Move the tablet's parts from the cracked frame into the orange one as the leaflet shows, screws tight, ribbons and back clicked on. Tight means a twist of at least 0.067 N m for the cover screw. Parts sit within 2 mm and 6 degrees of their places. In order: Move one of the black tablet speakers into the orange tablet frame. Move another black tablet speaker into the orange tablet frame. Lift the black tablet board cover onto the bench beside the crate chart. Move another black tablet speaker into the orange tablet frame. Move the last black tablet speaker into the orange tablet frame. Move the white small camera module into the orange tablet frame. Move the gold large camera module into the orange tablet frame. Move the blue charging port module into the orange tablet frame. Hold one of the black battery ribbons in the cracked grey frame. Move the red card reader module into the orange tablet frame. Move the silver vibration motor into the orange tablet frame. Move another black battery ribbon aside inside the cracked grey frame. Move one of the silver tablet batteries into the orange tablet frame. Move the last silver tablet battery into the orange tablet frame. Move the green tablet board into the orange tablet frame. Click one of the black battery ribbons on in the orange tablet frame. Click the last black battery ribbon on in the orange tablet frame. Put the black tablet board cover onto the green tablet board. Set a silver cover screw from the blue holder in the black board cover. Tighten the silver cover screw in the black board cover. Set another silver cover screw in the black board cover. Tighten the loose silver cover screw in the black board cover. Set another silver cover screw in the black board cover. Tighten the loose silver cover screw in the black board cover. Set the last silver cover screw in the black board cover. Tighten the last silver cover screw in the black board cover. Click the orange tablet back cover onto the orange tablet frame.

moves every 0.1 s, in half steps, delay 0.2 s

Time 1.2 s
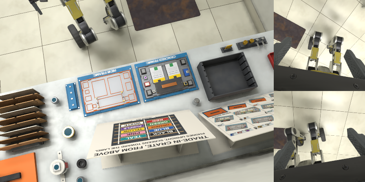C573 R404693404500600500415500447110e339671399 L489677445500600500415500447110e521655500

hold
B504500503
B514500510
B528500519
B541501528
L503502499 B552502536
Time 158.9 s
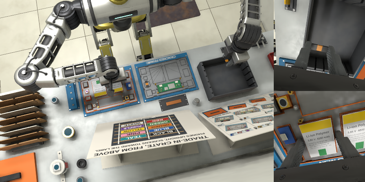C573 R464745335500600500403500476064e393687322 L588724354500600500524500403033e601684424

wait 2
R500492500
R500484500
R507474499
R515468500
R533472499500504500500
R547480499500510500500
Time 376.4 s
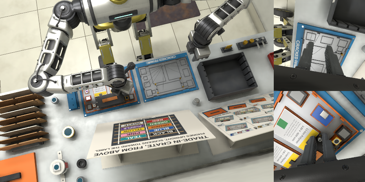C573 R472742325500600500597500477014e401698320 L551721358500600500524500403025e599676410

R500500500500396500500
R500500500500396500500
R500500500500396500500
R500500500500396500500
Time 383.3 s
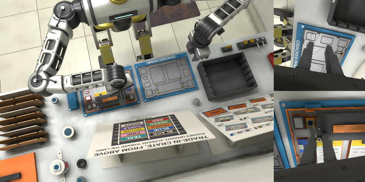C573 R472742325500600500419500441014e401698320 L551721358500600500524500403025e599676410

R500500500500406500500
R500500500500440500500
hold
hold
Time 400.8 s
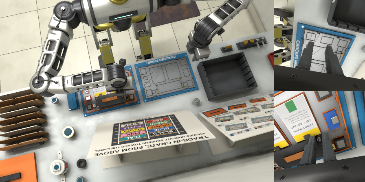C573 R472742325500600500596500526013e401700320 L551721358500600500524500403025e599677410

R500500500500394500500
R500500500500396500500
R500500500500396500500
R499500502500396500500
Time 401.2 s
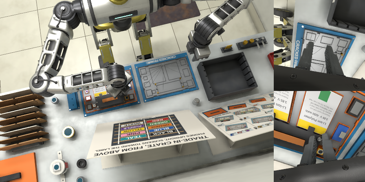C573 R472742325500600500550500586013e401700320 L551721358500600500524500403025e599677410

R499500502500396500500
R500500500500396500500
R500500500500396500500
R500500500500396500500e500492500
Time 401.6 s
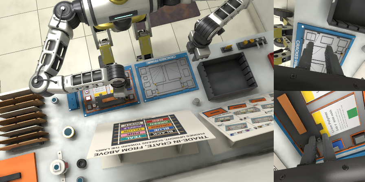C573 R472742325500600500476500597013e401699320 L551721358500600500524500403025e599677410

R500500500500394500500
R503500499500394500500
R501500498500396500500
R500500500500396500500
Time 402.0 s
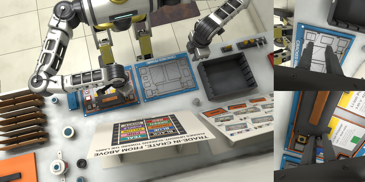C573 R472742325500600500410500544013e401698320 L551721358500600500524500403025e599676410

R500500500500396500500
R500500500500396500500
R500500500500396500500
R500500500499396502500
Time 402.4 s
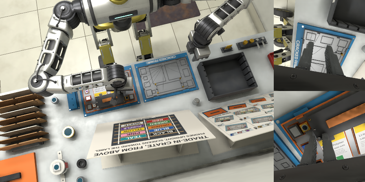C573 R472742325500600500402500478013e401698320 L551721358500600500524500403025e599676410

R500500500499396502500
R500500500500396500500
R500500500500402500500
R500500500500438500500
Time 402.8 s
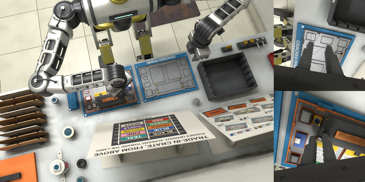C573 R472742325500600500446500416013e401698320 L551721358500600500524500403025e599676410

R500500500500476500500
hold
hold
R500500500500502500487
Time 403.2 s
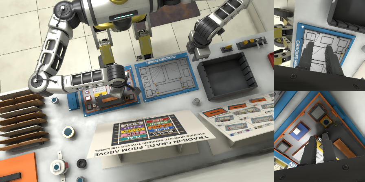C573 R472742325500600500471500404013e401698320 L551721358500600500524500403025e599676410

hold
hold
hold
R500500500500506500500
R500500500500542500500
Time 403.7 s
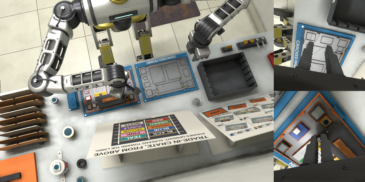C573 R472742325500600500471500404007e401698320 L551721358500600500524500403025e599676410

R500498500500582500500
R500498500500602500500
R500500500500604500500e500494500
R500498500500604500500
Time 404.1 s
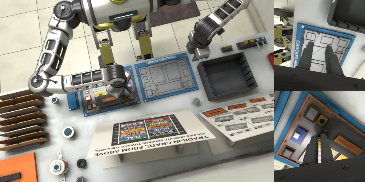C573 R472742325500600500436500424007e401699320 L551721358500600500524500403025e599676410

R500498500500600500500
R500498500500576500500
R500498500500552500500
R500500500500484500500
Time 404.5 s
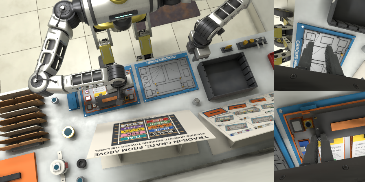C573 R472742325500600500401500486007e401698320 L551721358500600500524500403025e599676410

hold
hold
hold
hold
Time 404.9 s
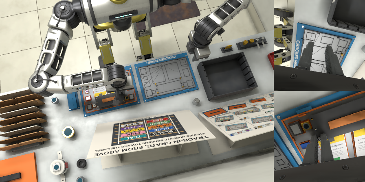C573 R472742325500600500401500484007e401698320 L551721358500600500524500403025e599676410

R500500500500514500500
R500500500500528500500
R500500500500534500500
R500500500500488500500
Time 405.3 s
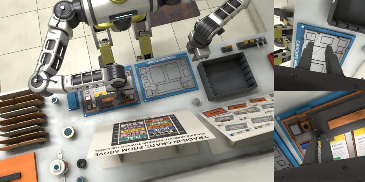C573 R472742325500600500400500494007e401698320 L551721358500600500524500403025e599676410

hold
hold
hold
hold
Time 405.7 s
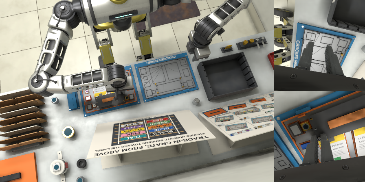C573 R472742325500600500401500488007e401698320 L551721358500600500524500403025e599676410

R500500500500500500514
R500500500500500500510
hold
hold
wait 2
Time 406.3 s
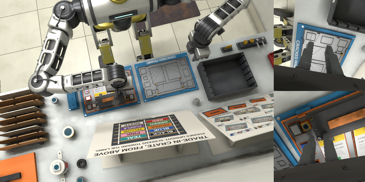C573 R472742325500600500401500488017e401698320 L551721358500600500524500403025e599676410

R500494500
R498488499
R491480500
R478478499
R459484499500496500500
R438494501500490500500
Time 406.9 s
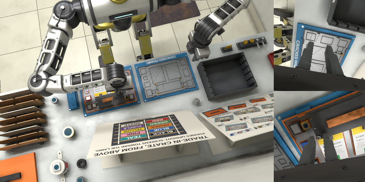C573 R471739325500600500401500488017e399696320 L551721358500600500524500403025e599676410

R422500503500482500500
R411502504500480500500
R401502502502478501500
R394502501502478501500
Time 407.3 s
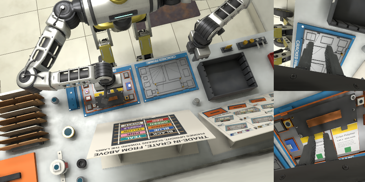C573 R457738325500600499402500479017e383696327 L551721358500600500524500403025e599676410

R391502500499478502500
R393502499499480502500
R404502499502478501500
R417502500502478501500
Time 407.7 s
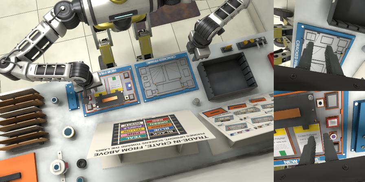C573 R434738325500600499407500464017e362695344 L551721358500600500524500403025e599676410

R436504500499482502500
R453506501499486502500
R467510501
R476514500
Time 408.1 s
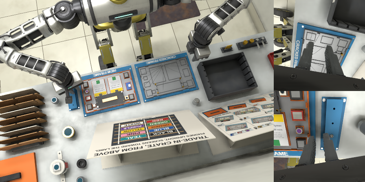C573 R418739325500600500413500451017e353693358 L551721358500600500524500403025e599676410

R487516501500500500500
R494512499
hold
hold
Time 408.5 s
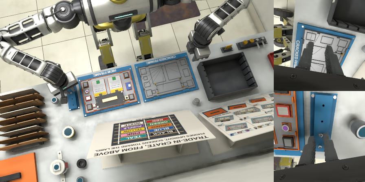C573 R413742325500600500414500449017e351693362 L551721358500600500524500403025e599676410

hold
R501502498
R499506497
R498508499
R498508499
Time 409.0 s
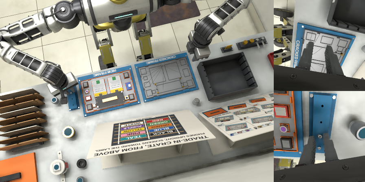C573 R413743325500600500414500449017e351693361 L551721358500600500524500403025e599676410

R500506500
R501506498
R501506498
R500506500
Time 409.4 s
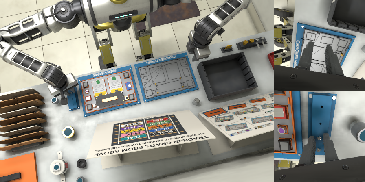C573 R413744325500600500414500449017e351693362 L551721358500600500524500403025e599676410

R499504502
R499504502
hold
hold
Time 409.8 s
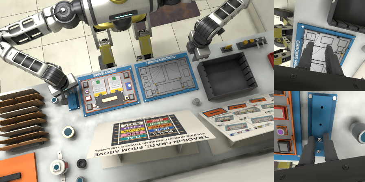C573 R413745325500600500414500449017e351693362 L551721358500600500524500403025e599676410

hold
R499504502502500501489
hold
hold
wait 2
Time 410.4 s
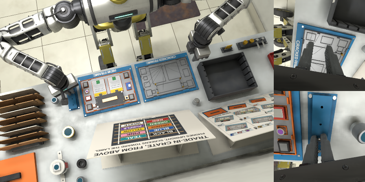C573 R413745325500600500414500449008e351693362 L551721358500600500524500403025e599676410

hold
R500502500
R500498500
R500492500
R503482499
R507474499
R512472497
R524476495
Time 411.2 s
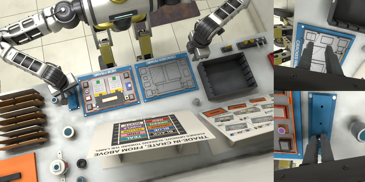C573 R413742325500600500414500449008e351693360 L551721358500600500524500403025e599676410

R537484495
R549494493e526502450
R557500490
R568500489
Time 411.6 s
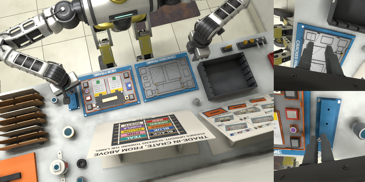C573 R419738324500600500414500449008e356694352 L551721358500600500524500403025e599676410

R579500489
R587500486
R590498485
R591498483
